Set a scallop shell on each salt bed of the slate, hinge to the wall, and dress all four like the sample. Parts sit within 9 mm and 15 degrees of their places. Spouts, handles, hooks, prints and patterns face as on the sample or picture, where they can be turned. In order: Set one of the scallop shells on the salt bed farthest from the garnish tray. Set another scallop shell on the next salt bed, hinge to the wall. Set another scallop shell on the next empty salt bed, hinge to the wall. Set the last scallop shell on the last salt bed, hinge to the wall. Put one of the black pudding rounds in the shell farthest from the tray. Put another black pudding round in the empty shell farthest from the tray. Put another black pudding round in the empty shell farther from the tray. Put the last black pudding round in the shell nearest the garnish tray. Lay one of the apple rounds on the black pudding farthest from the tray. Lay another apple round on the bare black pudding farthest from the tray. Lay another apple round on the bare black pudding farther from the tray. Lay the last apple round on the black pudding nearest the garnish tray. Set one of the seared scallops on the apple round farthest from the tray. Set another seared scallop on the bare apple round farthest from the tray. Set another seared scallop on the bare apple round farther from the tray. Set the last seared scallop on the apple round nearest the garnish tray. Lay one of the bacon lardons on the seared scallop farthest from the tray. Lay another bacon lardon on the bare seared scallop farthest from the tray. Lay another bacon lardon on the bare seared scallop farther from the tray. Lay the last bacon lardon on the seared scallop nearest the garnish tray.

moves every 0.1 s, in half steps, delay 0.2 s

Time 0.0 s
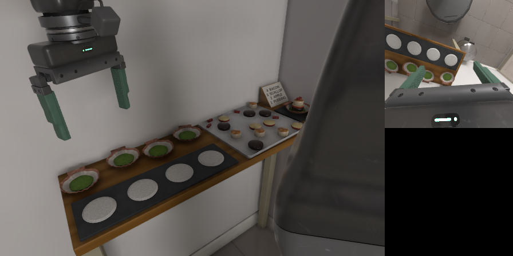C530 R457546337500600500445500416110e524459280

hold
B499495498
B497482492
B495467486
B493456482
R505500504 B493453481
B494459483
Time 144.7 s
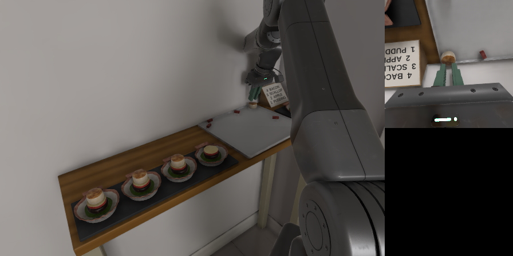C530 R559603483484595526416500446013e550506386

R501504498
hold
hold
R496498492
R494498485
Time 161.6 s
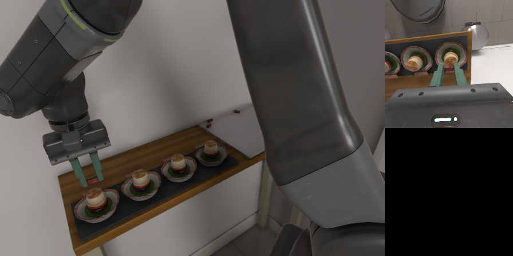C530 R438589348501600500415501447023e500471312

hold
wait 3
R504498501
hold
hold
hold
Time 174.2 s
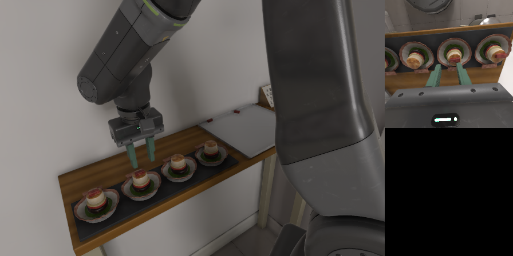C530 R465591369496600506416500446034e513467318

R568498586506490502500
R566498586506492502500
R566500586506492502500
R566500587505490504500
R568498586505490504500
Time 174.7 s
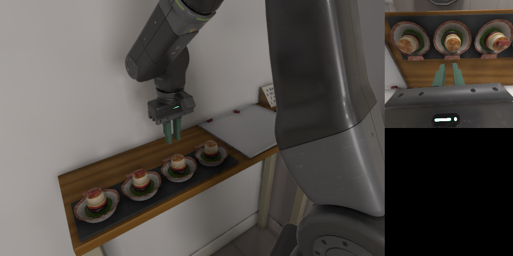C530 R483590392494599508420500440016e518468328

R568498586506490502500
R566498586504492501500
R564498585504492501500
R565498583505490504500
R565498583505490504500
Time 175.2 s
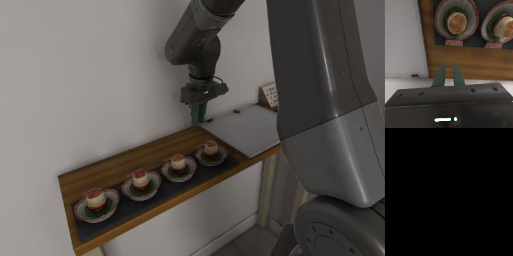C530 R499590414490599511425500434016e524471342

R567498584505492504500
R566498586506492502500
R566498586504490501500
R565498583503490503500
R565500583505490504500
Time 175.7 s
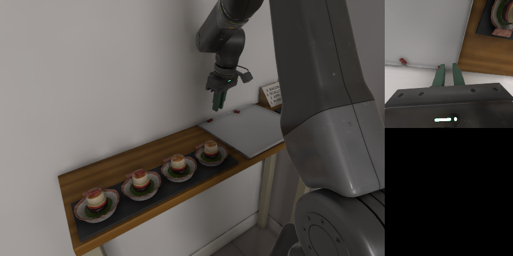C530 R517590437485598513431500427016e531478356

R563506582505492504500
R562516580503492503500
R550530563503490503500
R536538544505490504500
R520534523505492504500
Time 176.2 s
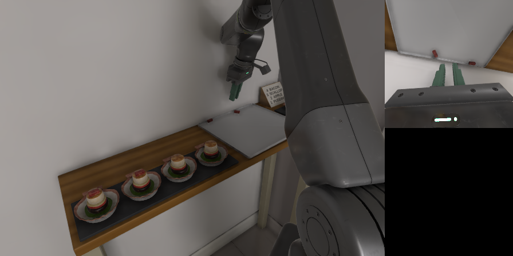C530 R536592463481597514439499421016e540491373

R508526509503494503500
R502514501
hold
R499498496
hold
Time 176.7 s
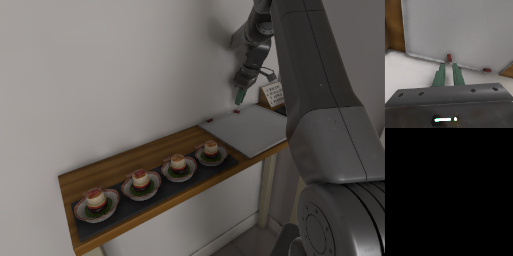C530 R542601470477596515445500417016e543499380

hold
hold
hold
R499496496
hold
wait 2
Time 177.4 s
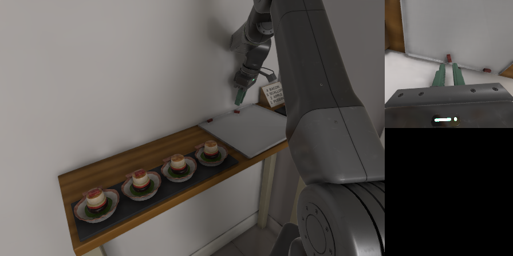C530 R541601470477596515444500417016e543499380

R499514497
R499532496
R499538496
R501532496
R501522496
R501514496
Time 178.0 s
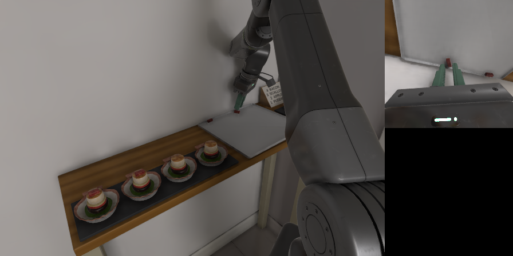C530 R541606470477596515444500417016e543501382

hold
hold
R501498498500500500493
hold
hold
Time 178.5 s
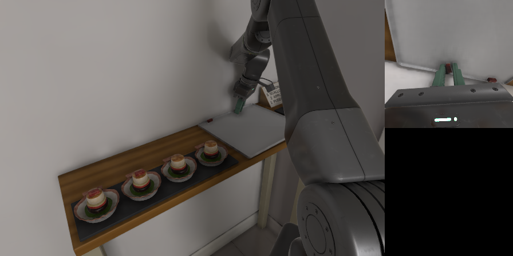C530 R541610470477596515444500417016e543503383

hold
R499496497
R499484497
R499470497
R500450494
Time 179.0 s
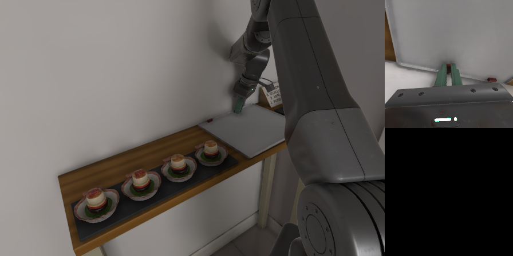C530 R541610470477596515444500417009e543503383

R496432488500498500500
R486420474502492501500
R473422455500484500500
R460438436500476500500
R450458422500472500500
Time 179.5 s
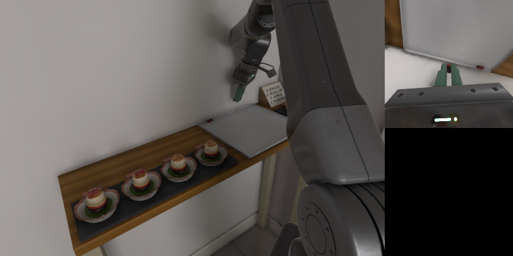C530 R539594466476596515448500415009e543495377

R446478414500470500500
R445490412500470500500
R448496411500470500500
R446498410500470500500
R446498410498472499500
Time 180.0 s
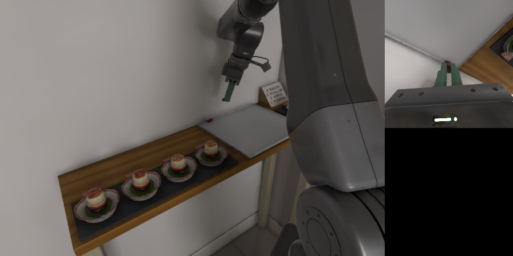C530 R525586445474596508472501404009e538481362

R446498410498472499500
R448498411499470502500
R448498411499470502500
R446498410500470500500
R445498412500470500500
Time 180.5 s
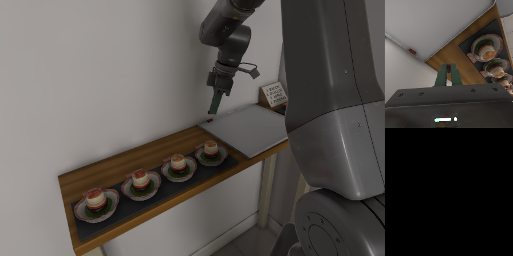C530 R512586423472596501497500400009e533473348

R446498410500472500500
R448498411498472499500
R448500411498470499500
R449502413499470502500
R454504423499470502500
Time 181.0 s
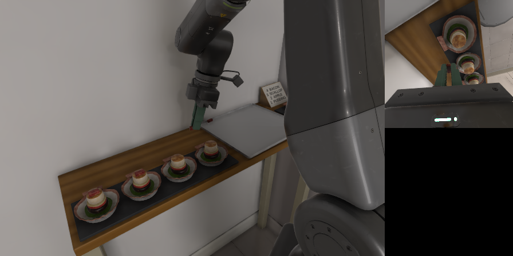C530 R495586396474596493527500404009e529467335

R464506437500472500500
R477512456500476500500
R487512475499480502500
R495506490497488501500
R499502496
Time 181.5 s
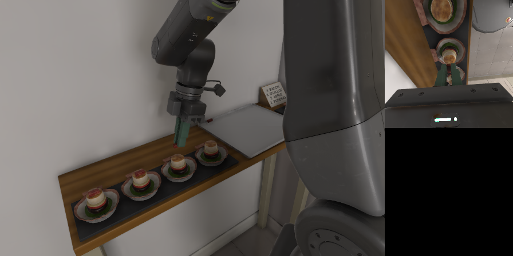C530 R486588380476596487551500414009e525465327

R501500498500500500500
hold
R501500498
R501512498
R501524498
R500528500
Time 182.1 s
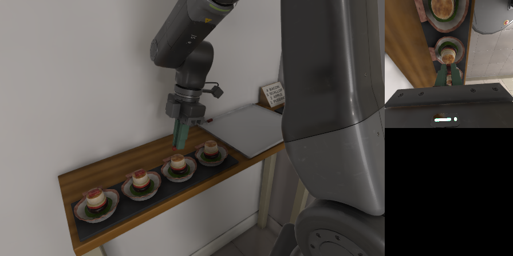C530 R485589379477596485554500416009e524466328

R500524500
R501516498
R501508498500500500510
hold
R501500498
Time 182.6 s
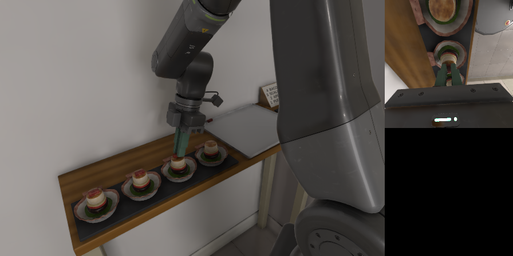C530 R485595379477596485554500416009e521468332

hold
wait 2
R501498498
R501486498
R503476503
R511472525
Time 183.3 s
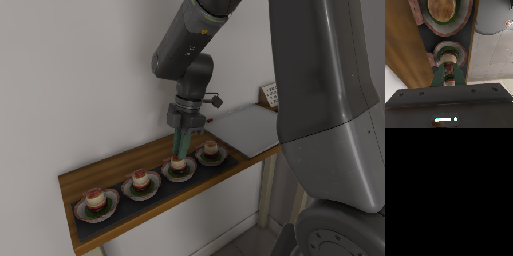C530 R485596379477596485554500416019e521468332

R518478548500502500487
R519486561500510500500
R519494561500520500500
R518496559499528502500
R518498559499534502500
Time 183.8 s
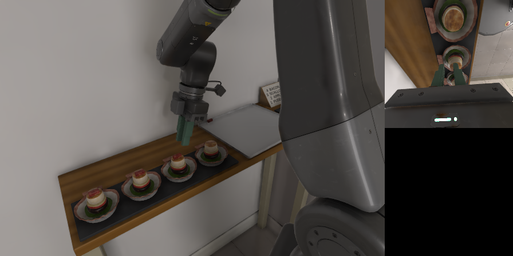C530 R488590388476596485551500414019e524468334

R518498559501536503500
R518498559501536503500
R520498560501536503500
R520498560501538503500
R520500560499538502500
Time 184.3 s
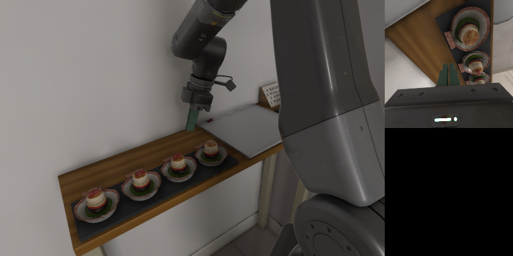C530 R492590403471596492526500403003e526471342

R518498559499536502500
R519498561501536503500
R520498560501536503500
R520498560501536503500
R518498559501536503500
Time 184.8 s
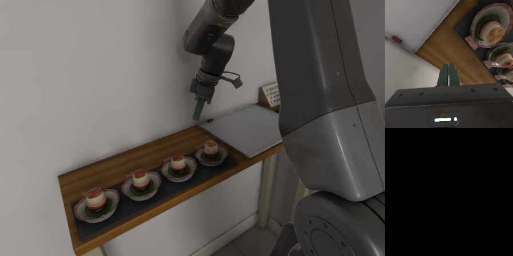C530 R498590422468595503488499401003e528475349

R520498560504536501500
R520502560502536501500
R521506558501536503500
R521510558503536503500
R521516556504536501500
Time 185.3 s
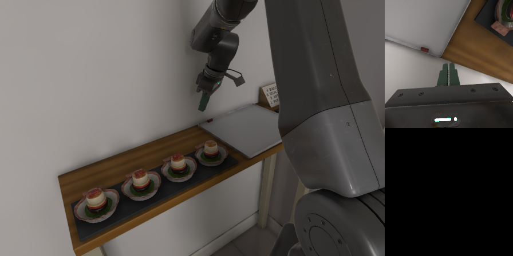C530 R504590439470594515455500411003e529479356

R519522549502536501500
R515528537501536503500
R511532523504536501500
R505526510504532501500
R501516504502524501500
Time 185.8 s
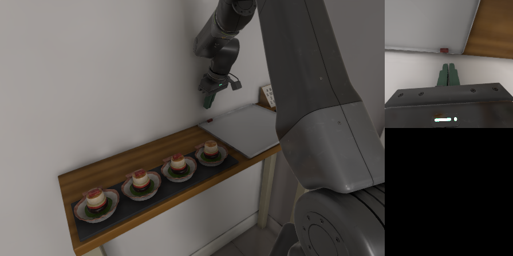C530 R509596454475593526427499431003e528485364

R502506501502514501500
R501500498
hold
hold
R501514498502500501500
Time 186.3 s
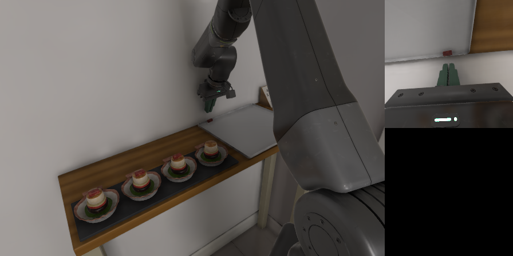C530 R510600456480593532416500446003e527487366

R501530498504500501500
R501532496504500501500
R501524496503500503500
R501514498
R501508498
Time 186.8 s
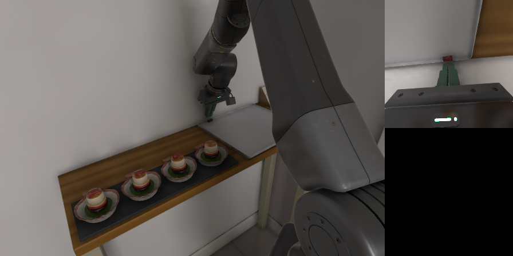C530 R510606456479592534416500446003e526489368

hold
R499500496
R501500492
R500500487
R500500481
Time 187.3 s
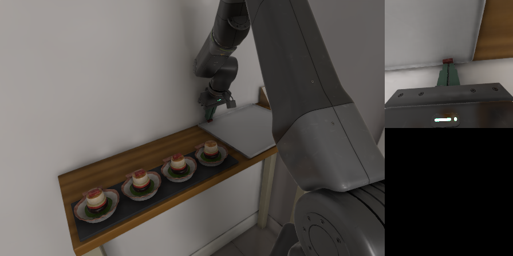C530 R510608456478591534416500446003e526490369

R501500477
R501500477
R500500481
hold
R500498494
